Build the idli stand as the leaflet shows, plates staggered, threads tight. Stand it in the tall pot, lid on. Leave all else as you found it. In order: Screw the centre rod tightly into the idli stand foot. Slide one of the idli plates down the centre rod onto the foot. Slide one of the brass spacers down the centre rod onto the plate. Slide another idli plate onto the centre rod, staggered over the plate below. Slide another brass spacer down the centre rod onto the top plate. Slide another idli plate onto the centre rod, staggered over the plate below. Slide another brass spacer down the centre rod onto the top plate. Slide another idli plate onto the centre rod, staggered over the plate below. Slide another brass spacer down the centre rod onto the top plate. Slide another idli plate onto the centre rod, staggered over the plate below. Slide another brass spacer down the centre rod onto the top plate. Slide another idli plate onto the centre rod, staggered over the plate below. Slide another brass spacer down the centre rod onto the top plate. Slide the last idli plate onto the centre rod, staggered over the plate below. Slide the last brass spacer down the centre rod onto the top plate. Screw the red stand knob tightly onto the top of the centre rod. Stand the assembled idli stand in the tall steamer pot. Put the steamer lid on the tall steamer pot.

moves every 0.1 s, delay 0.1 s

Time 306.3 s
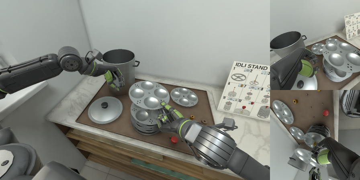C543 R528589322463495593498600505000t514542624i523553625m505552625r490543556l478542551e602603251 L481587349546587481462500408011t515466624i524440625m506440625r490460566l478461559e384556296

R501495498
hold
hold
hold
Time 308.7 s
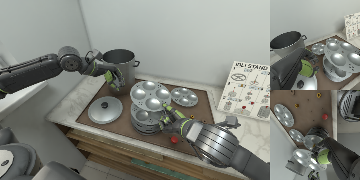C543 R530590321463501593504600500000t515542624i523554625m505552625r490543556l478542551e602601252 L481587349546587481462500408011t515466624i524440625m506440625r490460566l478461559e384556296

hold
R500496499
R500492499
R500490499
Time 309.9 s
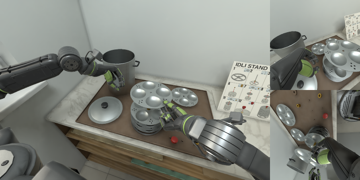C543 R530586321463502593504600500000t515542624i525553625m505552625r490543556l478542551e602598255 L481587349546587481462500408011t515466624i524440625m506440625r490460566l478461559e384556296

R500502499t506536479i494484492
R500504499
R500505498
R501505498i502481491
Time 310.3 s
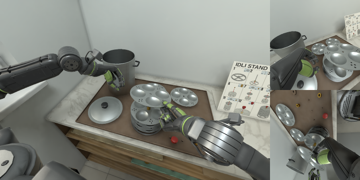C543 R530587321463502593504600500000t515542624i517553624m505551625r490543556l478542551e602599254 L481587349546587481462500408011t515466624i524440625m506440625r490460566l478461559e384556296

R501503500
hold
R499500499t502536479m500485491
R498500498
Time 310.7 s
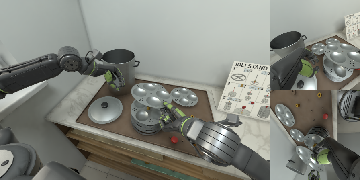C543 R530588322463501593504600500000t517542624i521554625m505550624r490543556l478542551e602600253 L481587349546587481462500408011t515466624i524440625m506440625r490460566l478461559e384556296

R499500496
R501500495
R503500497
R504500499t500536480m500486492
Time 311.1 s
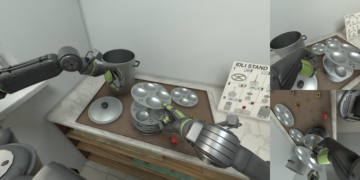C543 R529589321463501593504600500000t517542624i521554625m505550625r490543556l478542551e602600253 L481587349546587481462500408011t515466624i524440625m506440625r490460566l478461559e385556296

R503500500
R501500501
R500502500
R499504498
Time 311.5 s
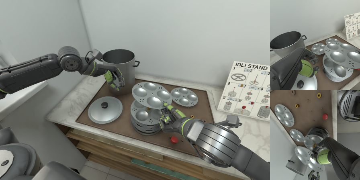C543 R530589322463501593504600500000t517542624i521554625m506551625r490543556l478542551e602600252 L481587349546587481462500408011t515466624i524440625m506440625r490460566l478461559e384556296

R499503498
Rt499535480i498481491m498485491
hold
hold
R500496498
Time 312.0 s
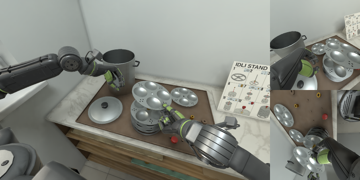C543 R530591321463501593504600500000t517542624i522554625m507551625r490543556l478542551e602601252 L481587349546587481462500408011t515466624i524440625m506440625r490460566l478461559e384556296

R501492498t498535480
R501490499
R500490499
R500491499
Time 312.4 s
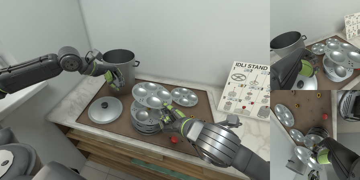C543 R530588321463501593504600500000t517542624i522554625m507551625r490543556l478542551e602600253 L481587349546587481462500408011t515466624i524440625m506440625r490460566l478461559e384556296

R501492498
Rt497535479i498482491
hold
R500498499
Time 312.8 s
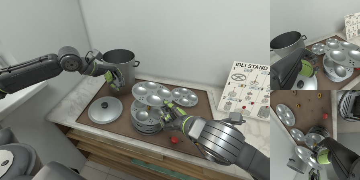C543 R530586321463502593504600500000t517542624i521554625m507551625r490543556l478542551e602599255 L481587349546587481462500408011t515466624i524440625m506440625r490460566l478461559e384556296

Rt497535480i499481491
R501499499
R501500499501498499500
R501500500501495498500t496536479i498484492
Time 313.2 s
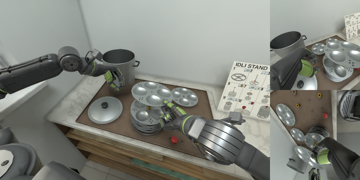C543 R530586321463502593504600500000t516542624i522553625m507551625r490543556l478542551e602598255 L481587349546587481462500408011t515466624i524440625m506440625r490460566l478461559e384556296

R502501501501494497500
R502501502502494497500i497487494m497483490
R501503500501495498500t498536479i495494497m497482489
R501504499t503535480i496496498m497479487
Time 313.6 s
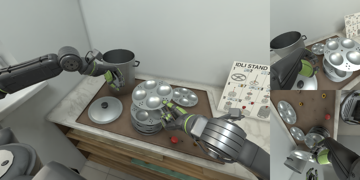C543 R530586322456502590508600502000t511542624i526550623m508554626r490543556l478542551e604597253 L481587349546587481462500408011t515466624i524440625m506440625r490460566l478461559e384556296

R501503500t509533482i497495498m497477486
R501501501t512530484i498492497m497475485
R499500500
R498500497t514529485m497474484
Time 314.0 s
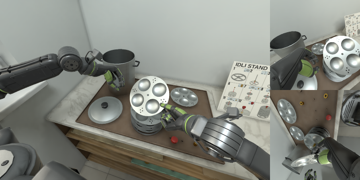C543 R530588323454502589509600502000t504546621i523548623m507556627r490543556l478542551e605598252 L481587349546587481462500408011t515466624i524440625m506440625r490460566l478461559e384556296

R499499496t515530484i498495497m497474483
R501499495
R503500496t516530484
R504500499
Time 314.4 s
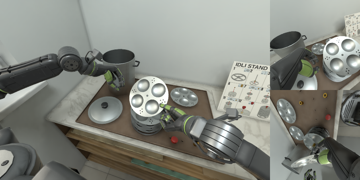C543 R529589322454502589509600502000t505546621i523548623m507556627r490543556l478542551e605598252 L481587349546587481462500408011t515466624i524440625m506440625r490460566l478461559e384556296

R503499501t518530484i498494497
R501500502
R499502500t519531483i498493497m498473482
R498504497
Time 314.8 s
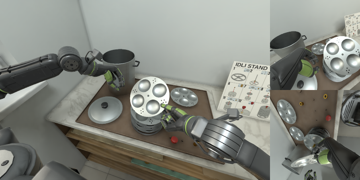C543 R530589323454502589509600502000t505546622i523548623m507556627r490543556l478542551e605598251 L481587349546587481462500408011t515466624i524440625m506440625r490460566l478461559e384556296

Rt520531482i498492496m498472481
hold
Rt521531482
R501500499
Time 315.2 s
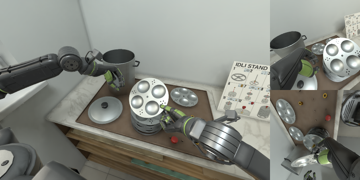C543 R530590322454502589509600502000t506546622i523548623m506556627r490543556l478542551e605599250 L481587349546587481462500408011t515466624i524440625m506440625r490460566l478461559e384556296

R501499499t522532482
R501496499
R500492498t523532481
R500490498e502492506
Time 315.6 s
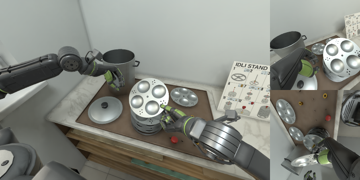C543 R530590322454502589509600502000t507545622i524549623m506556627r490543556l478542551e605599251 L481587349546587481462500408011t515466624i524440625m506440625r490460566l478461559e384556296

R500489499e502491506
R501491499e500495505
R501492499i496489495
hold
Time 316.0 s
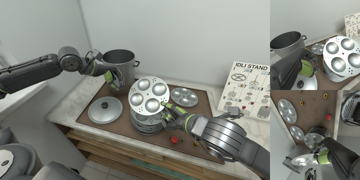C543 R530586322454502589509600502000t508545622i524550624m506556627r490543556l478542551e605596253 L481587349546587481462500408011t515466624i524440625m506440625r490460566l478461559e384556296

R500497498
Ri497487493
hold
hold
